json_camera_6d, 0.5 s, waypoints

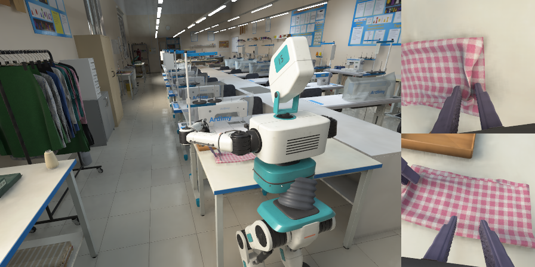R 297 127 1469, -8 57 82, 98 -12 18, 43. L 120 145 1552, 47 79 40, -87 50 4, 26. Base. Camera 743, -5 -93 -37
{"right": {"position": [0.297, 0.127, 1.469], "rotation": [-0.195, -0.815, 0.546, 0.978, -0.116, 0.176], "gripper": 0.043}, "left": {"position": [0.120, 0.145, 1.552], "rotation": [0.170, 0.363, -0.916, -0.866, 0.499, 0.036], "gripper": 0.026}, "base": [0.000, 0.000, 0.000]}

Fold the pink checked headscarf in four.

{"right": {"position": [0.297, 0.127, 1.469], "rotation": [-0.195, -0.815, 0.546, 0.978, -0.116, 0.176], "gripper": 0.043}, "left": {"position": [0.139, 0.144, 1.555], "rotation": [0.171, 0.363, -0.916, -0.866, 0.499, 0.036], "gripper": 0.019}, "base": [0.000, 0.000, 0.000]}
